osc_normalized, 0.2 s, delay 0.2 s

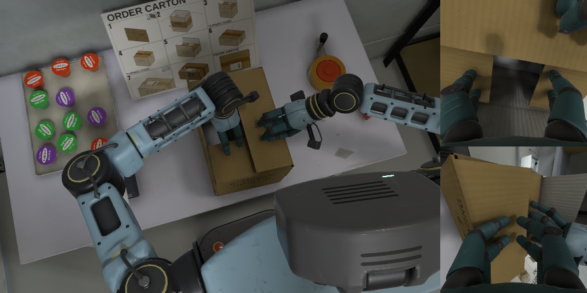R 348 -81 256, 7 73 -68, 6 68 73, 10, tips 19 -13 131, 19 13 131, -19 13 131, -19 -14 132. L 405 16 232, 0 -1 -100, -100 -10 0, 112, tips 19 62 131, 19 -67 130, -19 -66 130, -19 69 129. Base. Camera 96 128 1250, 24 -8 -97, -33 -94 0

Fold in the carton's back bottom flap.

[0.001, -0.001, -0.033, 0.001, 0.001, 0.005, 0.70, 0.000, 0.000, 0.000, 0.000, 0.000, 0.000, 0.000, 0.000, 0.000, 0.000, 0.000, 0.000, -0.003, -0.027, 0.267, -0.189, -0.002, -0.114, -0.32, 0.000, -0.051, -0.001, 0.000, 0.045, -0.002, 0.000, 0.042, -0.003, 0.000, -0.043, -0.001, 0.000, 0.000, 0.000]
